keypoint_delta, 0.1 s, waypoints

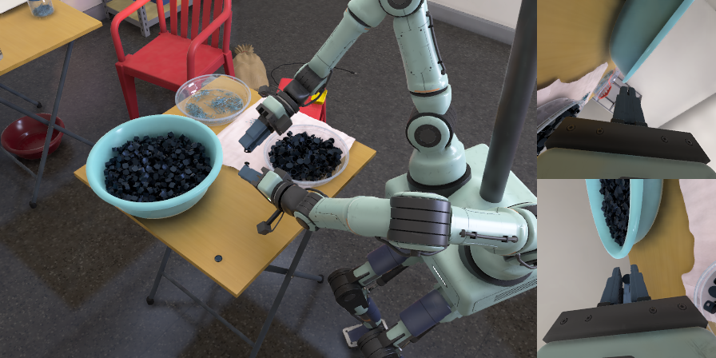R -53 831 912, -70 48 -54, 33 88 36, 17. L -54 857 837, -66 21 72, -45 -88 -16, 1. Camera 975, 0 72 69, 100 0 0

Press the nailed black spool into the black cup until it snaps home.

R500500500506515507494485495 L500495511502504501498496499
